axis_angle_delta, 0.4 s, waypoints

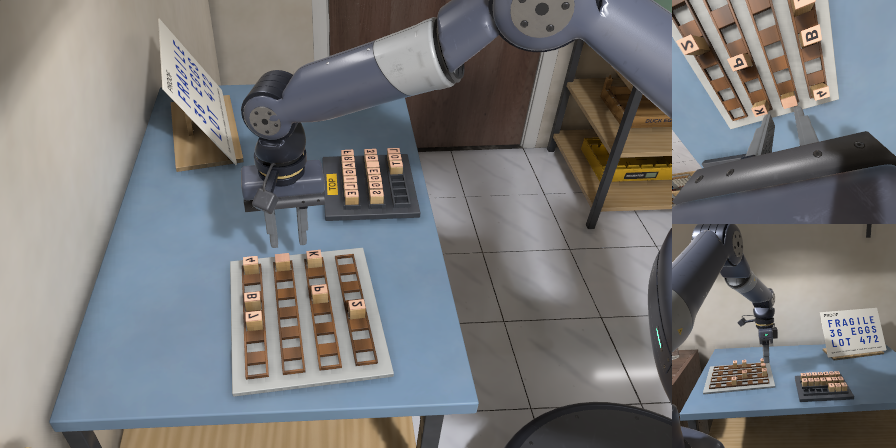R 678 15 65, -1 0 -100, 91 41 -1, 31. Camera 406 643 698, 22 -71 -67, -96 -29 -1

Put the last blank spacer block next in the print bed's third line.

position: 0.7 1.8 -1.0; rotation: 0.82 -0.58 0.01 0.2
